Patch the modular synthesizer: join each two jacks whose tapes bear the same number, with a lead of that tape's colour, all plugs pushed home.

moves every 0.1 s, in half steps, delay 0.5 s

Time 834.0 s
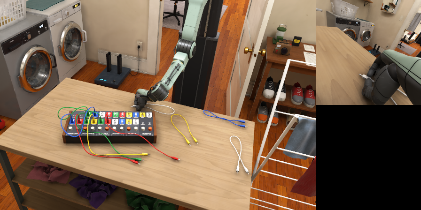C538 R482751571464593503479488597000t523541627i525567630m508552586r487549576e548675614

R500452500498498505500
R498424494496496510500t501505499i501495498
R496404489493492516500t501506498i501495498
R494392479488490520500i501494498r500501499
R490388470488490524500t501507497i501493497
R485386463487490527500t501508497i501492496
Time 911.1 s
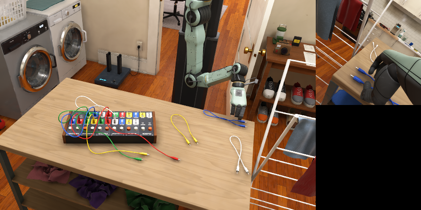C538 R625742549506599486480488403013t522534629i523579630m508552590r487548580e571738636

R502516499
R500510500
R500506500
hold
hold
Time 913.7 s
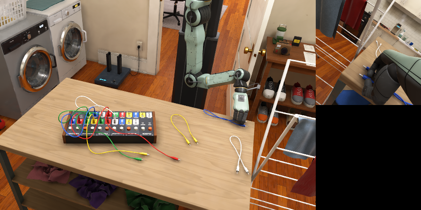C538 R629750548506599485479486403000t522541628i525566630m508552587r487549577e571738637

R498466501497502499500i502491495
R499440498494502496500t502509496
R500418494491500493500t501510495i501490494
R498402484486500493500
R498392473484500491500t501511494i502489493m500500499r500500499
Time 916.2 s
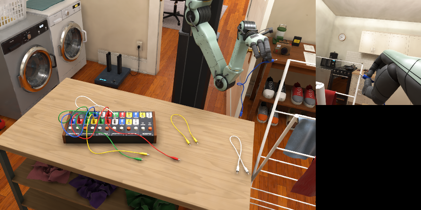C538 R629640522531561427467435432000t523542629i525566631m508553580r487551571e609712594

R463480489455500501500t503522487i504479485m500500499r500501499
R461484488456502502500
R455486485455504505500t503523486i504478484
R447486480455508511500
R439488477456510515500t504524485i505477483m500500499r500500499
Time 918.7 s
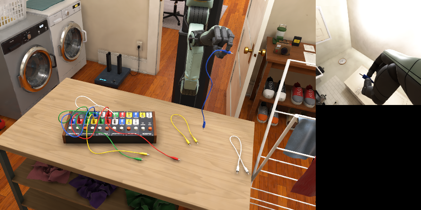C538 R572623500509528404530408475000t524543629i525566631m509553577r487551568e555717582

R481576497517496506500
R471592498513496506500
R455598496514496507500
R438596496514494509500
R426588497514494509500
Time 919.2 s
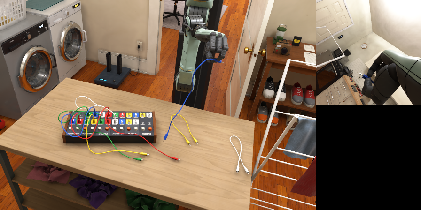C538 R565632498504562422541427445000t524543629i525566631m509553577r487551568e547701567

R414576500517494510500t502525485i505477482m500501499
R407564504519494510500
R431540504514494507500
R471516503
hold
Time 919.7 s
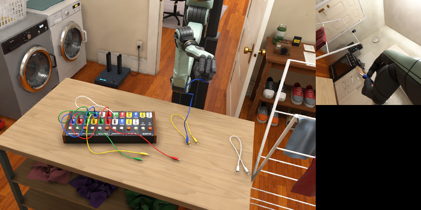C538 R554658497502576435549443434000t524543629i525566631m509553577r487551568e542712579

hold
R502498499
hold
hold
R500500500
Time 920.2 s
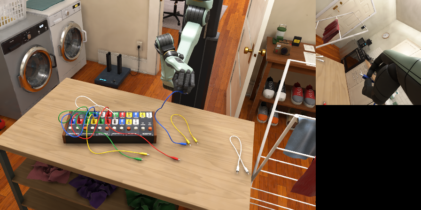C538 R535673498500583445556454431000t523543629i525566631m508554576r487551568e532713584

R500498500
hold
hold
hold
hold
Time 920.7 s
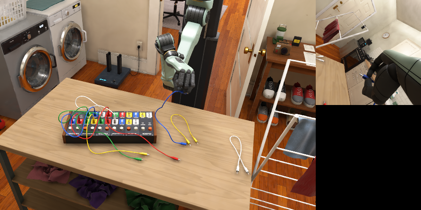C538 R535673498499583445556455431000t522543629i525566631m508554576r487551568e532713584

hold
hold
R455520505507496506500
R409540510515492511500
R389544512518492512500
R389544514519492514500
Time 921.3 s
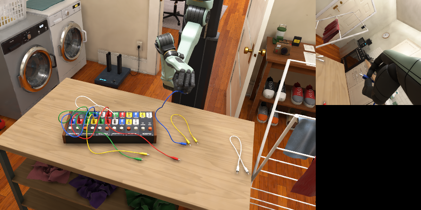C538 R535672498499583445556455431000t522543629i525566631m508554576r487551568e532713584

R396546513519492514500
R400550514519492514500
R400556514519494514500
R401560511517494515500
R406566511514494514500
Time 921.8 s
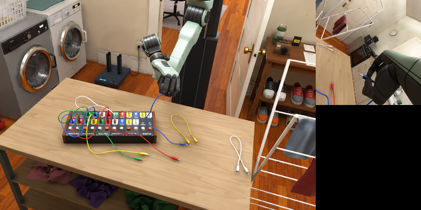C538 R516681500495588453563467430000t522543629i525566631m508554576r487552568e524710585

R410570512514494514500
R413572513513496512500
R419572513509496512500
R438564516496498517500
R459554522482500524500
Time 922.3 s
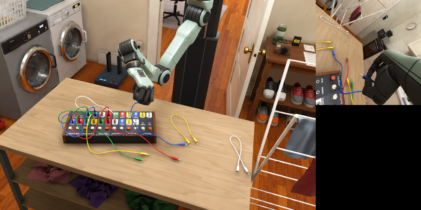C538 R488697504487594468572487431000t522543629i525566631m508554576r487551568e513704587

R485544527471500531500
R499536530464500534500
R504532526465500531500t504523486i505476480
R503530518470500527500
R501526513477502522500
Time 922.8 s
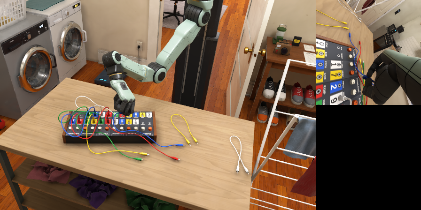C538 R467716508476593471575499434000t522543628i525566632m508554576r487551568e507704591

R500520511482502516500
R502510506490500508500
hold
R499500498
R499502498500500500500
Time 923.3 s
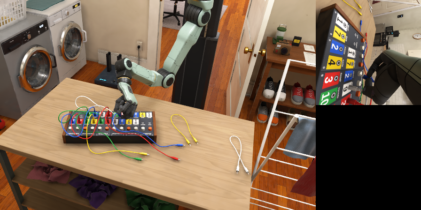C538 R465724514453570447575500434000t522544628i525566632m508554576r487551568e521723609

R500500500
hold
hold
hold
R503500501
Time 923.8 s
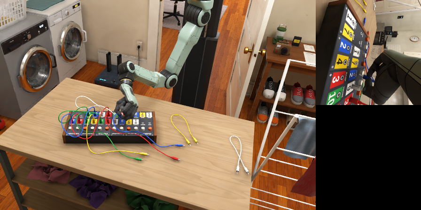C538 R465726515449564443575500434000t522544628i525566632m508554576r487552568e526727614

hold
hold
hold
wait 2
R501502502485500512500
R502506506472500522500t504523487
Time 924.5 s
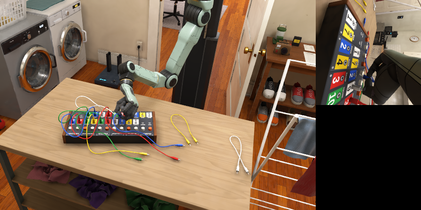C538 R465726515449564443575500434000t522544628i525566632m508554576r487551568e526727614

R504508509468500523500
R506506509467500526500
R506510509467500526500
R506512509470500523500
R504510505482502514500
R501510502
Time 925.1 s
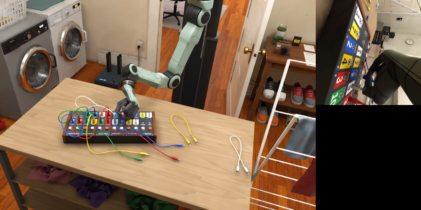C538 R465726515444551435575499434000t522544628i525566631m508554576r487552568e531730618

R500510500499500503500
R500510500
R500508500
R500508500
R500508500
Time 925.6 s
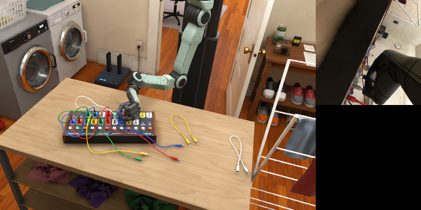C538 R466727517436524427575497434000t522543628i525566631m508554576r487552568e543735629

hold
hold
R500506500
R500510500
R500514500
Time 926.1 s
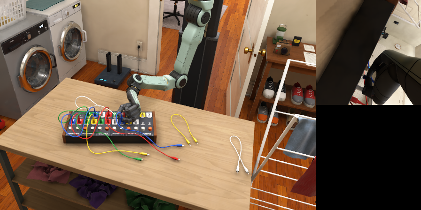C538 R466729517436523426575497434000t522544628i525566631m508554576r487552568e543735629

R500518500
R499520503
R498524501
R497526499
R497522499t505522488i506475479
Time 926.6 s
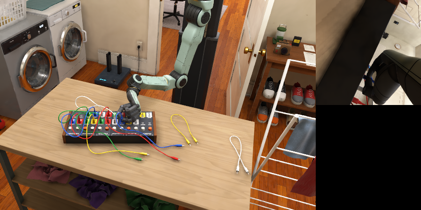C538 R466730517436523427575497434000t522544628i525566631m508554576r487551568e544736629

hold
Rt505524485i506476482
hold
hold
R498510501t503513493i503487492
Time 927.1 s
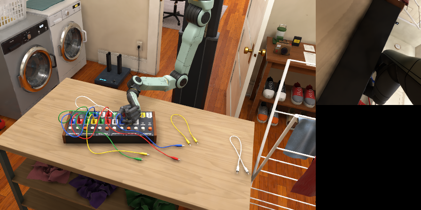C538 R466732517436522426575497434000t521544628i525566632m508554576r487551568e544736630

R499502498500500500500t501500500i500499500
R499500498t500499500i499500500
Rt499499500i498501500
Rt499499500i499501500
Rt500498500i500501500
Rt500494500i499505499m500500501r500500501
Rt501490500i498512498m500499506r500498505
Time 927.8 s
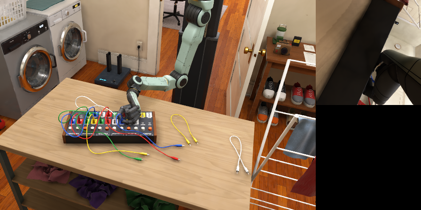C538 R466732517436523426575497434000t521544628i527567632m508554576r487551568e544736630

Rt501490500i498514498m500499507r500499506
Rt501495500i499507499m500500507r500499506
Rt501500500i500501500m499500507r500499506
Rm499499506r500498505
Rm500499505r500499504
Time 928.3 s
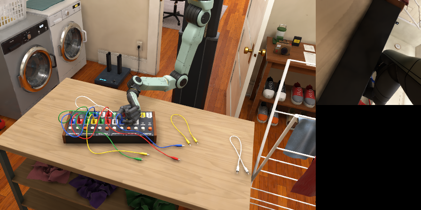C538 R466732517436522426575497434004t521539628i524570631m508554576r487551568e544736630

Rm500500502
R503498503i500499500m500500501
R517488521m500500501r500500501
R533478541
R548460556
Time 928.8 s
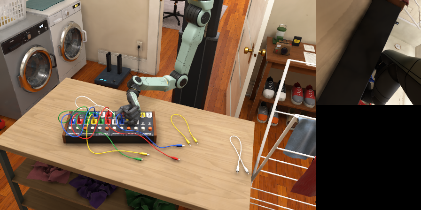C538 R466732517436522426575497434014t522533628i523580630m508553587r487549578e544736630

R554444556
R541432522500498494500
R523430478500498485500
R511444435505500470500
R506464412508502456500
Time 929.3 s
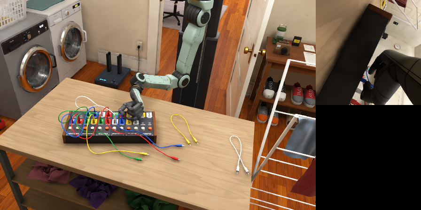C538 R471729523436522426575497434013t522534628i523579630m508552589r487549580e548737633

R504478412510506449500
R504488423511510446500
R504498429511514446500
R504506434514516447500
R503512437516516448500
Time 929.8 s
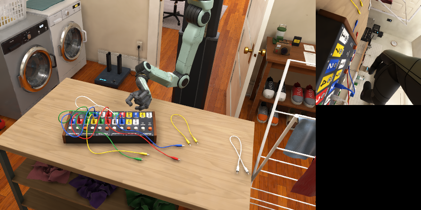C538 R480713519441535427574486434013t522534628i523579630m508552590r487549580e547736631

R501516437517518450500
R500522440518522452500
R501528442520524453500
R502532439522524453500
R501538437523524454500
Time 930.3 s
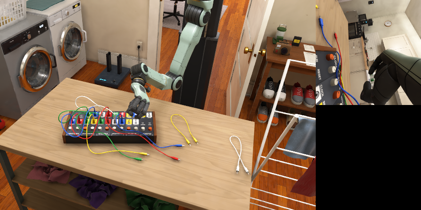C538 R481713499459568440551462423013t522534628i523579630m508552590r487549580e534729612

R501544437525522460500
R500548440528520463500
R502554450527516470500
R500562461523512478500
R502562478516506485500
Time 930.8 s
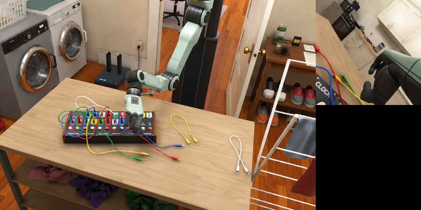C538 R483721483486591461515463408013t522534628i523579630m508552590r487549580e527719596

R500554494
R499536503
R499514503
hold
R500502500
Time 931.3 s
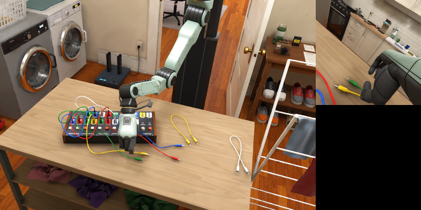C538 R484734471508598484494484401013t522534628i523579630m508552590r487549580e521704581

hold
hold
R509508496500508500500
R520518490500514500500
R525524488500512500500
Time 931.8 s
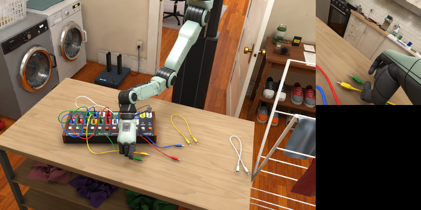C538 R484742470511598486493487401013t522534628i523579630m508552590r487549580e521704580

R523524487500508500500
R513522489
R503514490
R497506488500500500500
R499508486t500500501
R498508484t500500502
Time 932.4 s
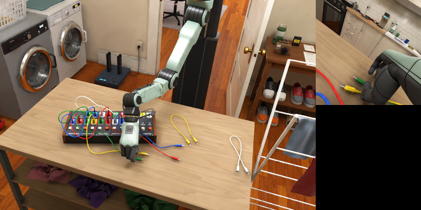C538 R488745468510598485485487402013t522534628i523579630m508552590r487549580e525706580

R499510486
R499512487t500498503
R498516490
R500520494t500496504
R502524499
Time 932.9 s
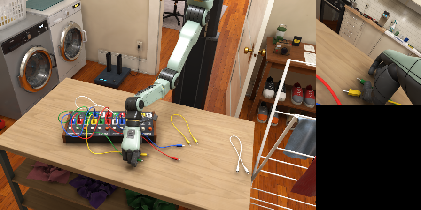C538 R489748465510598485484487402012t522535627i523579630m508552590r487549580e525705578

R501526502t500495504
Rt500494505
Rt500493505
Rt500492505
R503524503t500496504i500499500
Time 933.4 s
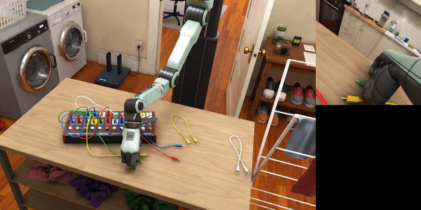C538 R488748462509598485484487402010t522537627i523579630m508552590r487549580e524701575

R503520503t500501502i501496500
R503516501
R501512502t500501502i500495501
R501510502t500500502i500496500
Ri500495500
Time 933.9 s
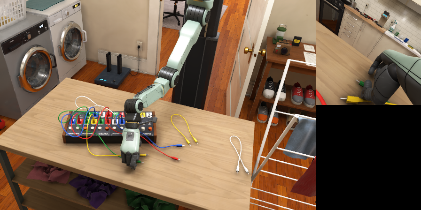C538 R488748462509598485484487402009t523537627i523579630m508552590r487549580e524701575

R501508502t500499502i501495500
Rt500500502i501495500
Rt500501502i501495500
Rt500502502i500495500
Rt500502502i500495500
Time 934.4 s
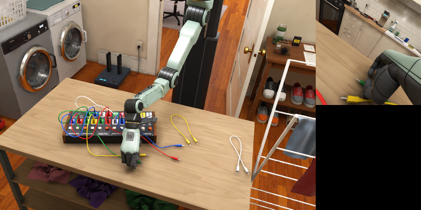C538 R488748462509599486484487402002t522542627i524573631m508552590r487549580e524701576

Rt500502501
Rt500502501
R501508502t500503501
hold
R501508502t500499500i501497498
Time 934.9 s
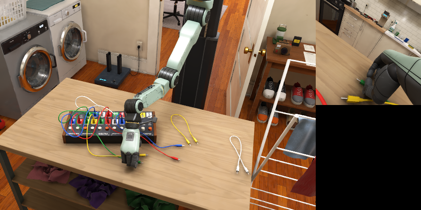C538 R488748462509598485484487402000t522545627i525566631m508552590r487549580e524701576

Rt501504497i502492495m500500497r500500497
Rt502510494i503486492m500499496r500500496
Rt502514493i503484490
Rt501510495i502489493m500500496r500500497
Rt501505497i502494496m500500496r500500497
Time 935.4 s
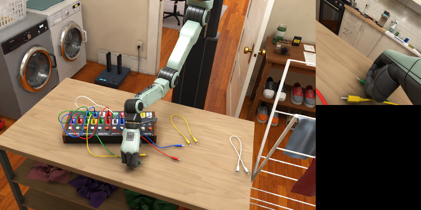C538 R488748462510598485484487402000t522549628i525564631m508552590r487549580e524702576

R500500500t500502499i501497498m500500497r500500497
R500498500t500497499i500502499m500499500r500500499
R500494500t500489502i499511500m500500504r500500504
R501486502t500484502i499518501m500501507r500500506
R498480505i498516501r500500506
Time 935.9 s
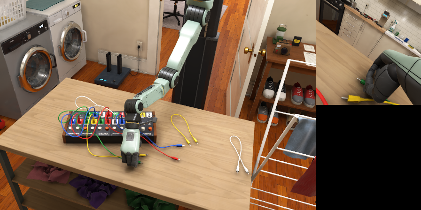C538 R488748462510598485484487402000t522549627i525562630m508552585r487549576e524702576

R482478520i498509501r500500503
R468480532t500498500
R475486525i499500500
R490494508i500499500
Rt500501500
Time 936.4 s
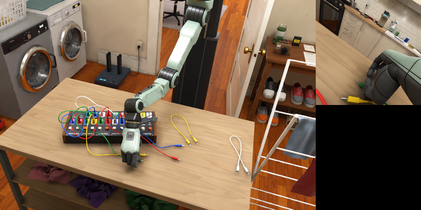C538 R488747462510598485484487402003t522540628i525572630m508552586r487549577e525702576

hold
R500500500
hold
Ri499499500
R500500500
